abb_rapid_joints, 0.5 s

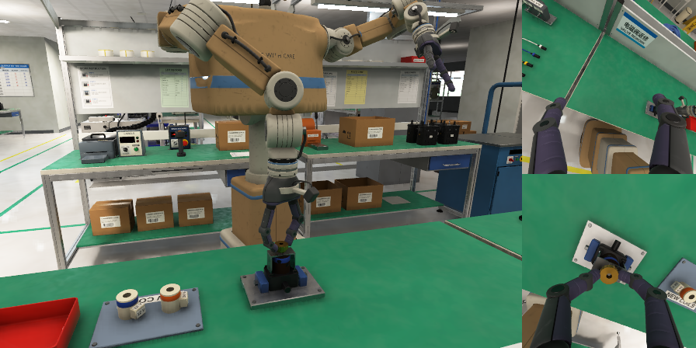R joints 86 9 -129 70 -51 9 -126, 431 -188 110, 0 0 -100, 20 -98 0, 23, tips 0 -20 145, 0 20 146. L joints 15 107 8 138 -58 6 -106, 370 371 455, 60 -21 -77, 16 -91 37, 126, tips 0 75 146, 0 -74 147. Torso joints 660. Base. Camera 955 -515 419, -85 46 -25, 47 88 0
T_ROB_R: MoveAbsJ [86.3,8.9,-129.4,69.9,-50.7,8.8,-126.2], vmax, fine, tool0;
T_ROB_R: g_MoveTo 23.4;
T_ROB_R: Set_thumb [0.0,-20.2,145.5];
T_ROB_R: Set_index [0.0,19.9,146.4];
T_ROB_L: MoveAbsJ [14.7,107.3,8.0,137.9,-57.8,6.0,-106.3], vmax, fine, tool0;
T_ROB_L: g_MoveTo 126.1;
T_ROB_L: Set_thumb [0.0,74.6,146.0];
T_ROB_L: Set_index [0.0,-74.1,146.5];
Set_torso [659.8];
Set_base [0.0,0.0,0.0];

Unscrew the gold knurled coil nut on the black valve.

T_ROB_R: MoveAbsJ [86.5,9.2,-129.4,69.9,-50.6,9.3,-142.9], vmax, fine, tool0;
T_ROB_R: g_MoveTo 27.8;
T_ROB_R: Set_thumb [0.0,-23.6,145.6];
T_ROB_R: Set_index [0.0,23.2,146.7];
T_ROB_L: MoveAbsJ [14.7,107.4,8.1,138.0,-57.8,6.1,-106.2], vmax, fine, tool0;
